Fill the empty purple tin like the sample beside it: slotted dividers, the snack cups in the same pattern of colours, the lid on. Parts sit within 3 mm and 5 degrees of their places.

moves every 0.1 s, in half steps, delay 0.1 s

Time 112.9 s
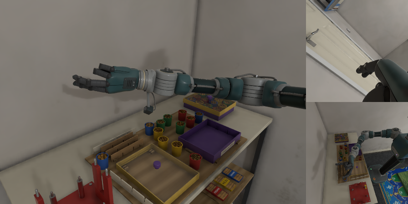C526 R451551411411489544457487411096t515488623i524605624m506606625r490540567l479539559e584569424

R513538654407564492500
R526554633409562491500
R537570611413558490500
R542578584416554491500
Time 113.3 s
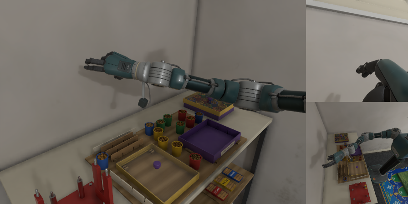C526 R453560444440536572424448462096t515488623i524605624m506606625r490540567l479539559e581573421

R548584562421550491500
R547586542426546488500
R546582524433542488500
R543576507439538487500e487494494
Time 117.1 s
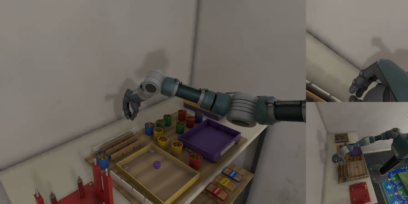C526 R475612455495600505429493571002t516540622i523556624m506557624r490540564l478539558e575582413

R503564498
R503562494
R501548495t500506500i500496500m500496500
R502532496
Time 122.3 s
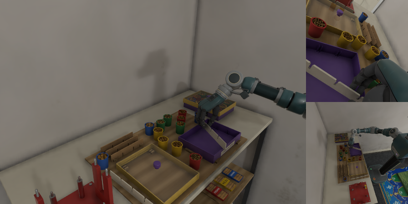C526 R556621455494600497405494471015t515532625i524562626m506562625r490539564l479539558e649586421

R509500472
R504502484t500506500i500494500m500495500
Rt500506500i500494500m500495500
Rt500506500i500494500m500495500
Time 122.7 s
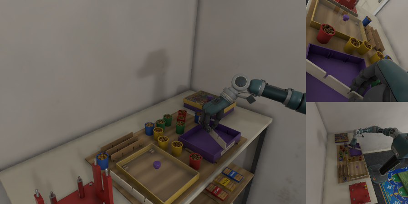C526 R558621448493600498405493471005t515537625i524557626m506558625r490540566l479539559e655585419

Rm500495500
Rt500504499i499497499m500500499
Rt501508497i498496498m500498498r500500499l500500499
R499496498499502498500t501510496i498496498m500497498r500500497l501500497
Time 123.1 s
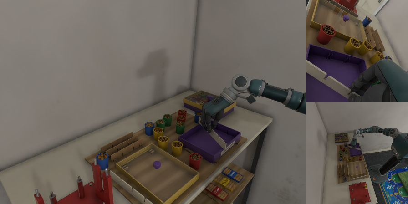C526 R558621448493600498405493471000t515539626i524553626m506554626r490540566l479539559e655585419

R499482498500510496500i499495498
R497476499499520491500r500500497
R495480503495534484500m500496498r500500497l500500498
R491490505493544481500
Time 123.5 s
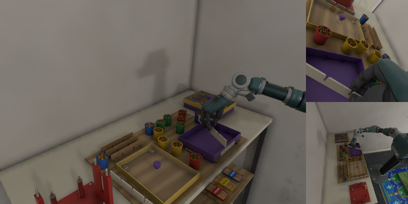C526 R558618449496600498403496478000t515540625i524554626m506555625r490540563l479539557e655584420

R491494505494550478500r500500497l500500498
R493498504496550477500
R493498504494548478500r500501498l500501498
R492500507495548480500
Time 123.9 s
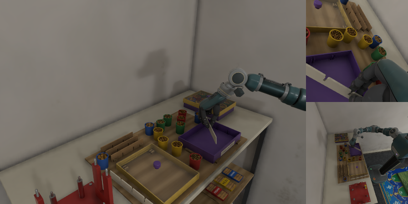C526 R557617450510599493401511511000t515540625i524553626m506555625r490540560l479539554e651582422

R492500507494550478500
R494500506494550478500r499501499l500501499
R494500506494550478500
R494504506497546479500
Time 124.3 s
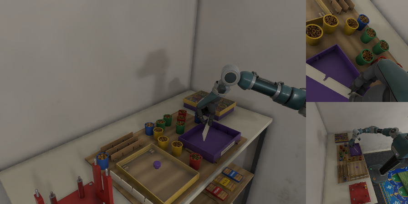C526 R556616452521596483414527543000t515540625i524553626m506555625r490541559l479540553e644583425

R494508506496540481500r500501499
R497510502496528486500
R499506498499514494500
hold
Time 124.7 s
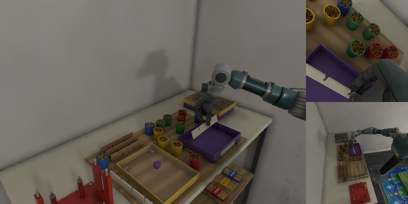C526 R555617453528592473433539564000t515540625i524553626m506555625r490542558l478541552e636584426

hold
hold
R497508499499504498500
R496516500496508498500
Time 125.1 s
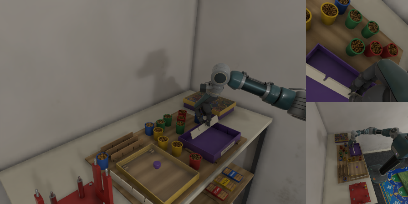C526 R555617453528592473435539565000t515540625i524553626m506555625r490542558l478541552e636584426

R496520498
R498518497500504500500
R503512498
R505506501502500499500
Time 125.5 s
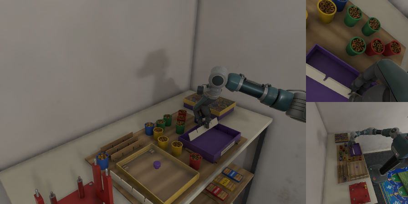C526 R554621454527591470438541567000t515540625i524553626m506555625r490542558l478541552e634585426

R503506501
R499508498502500496500
R499510494504500495500
R499508494505500497500
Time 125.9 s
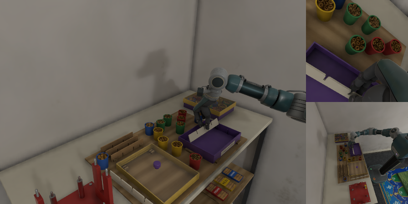C526 R555622454528591471438541567000t515540625i524554626m506555625r490542558l478541552e634586426

R500508496503500498500
R498508497
R498506497
R498504497501500502500
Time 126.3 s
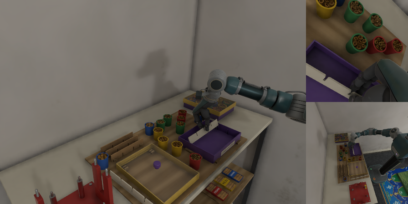C526 R555624454530591473439540568000t515540625i524553626m506555625r490542558l478541552e634586425

R501504495512500512500
R507502492522500522500t502509497
R512500488531500529500
R512500488533500529500
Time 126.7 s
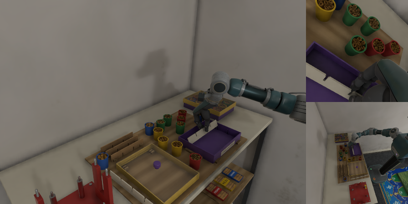C526 R554625454523595480436530571000t515540625i524553626m506555625r490542558l478541552e639587424

R511500487534500531500
R511500487532500530500
R507502489519498521500
hold
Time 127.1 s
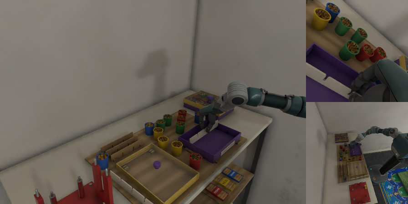C526 R556625453501600502433499575000t515540625i524553626m506555625r490542558l478541552e655586419

R498502497
hold
hold
hold
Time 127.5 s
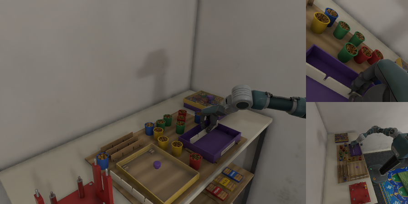C526 R556625453497600505433494574000t515540625i524553626m506555625r490542558l478541552e657585418

hold
R500502496
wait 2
R500510496
R501520495501500502500
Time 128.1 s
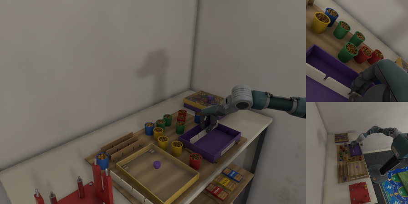C526 R556625453497600505433494574000t515540625i524553626m506555625r490542558l478541552e657585418

R501524495
R501522495504502502500t501507498i499496499
R500516496t500502500i500499500m500499500
R500508496t500499500i500501500m500501500
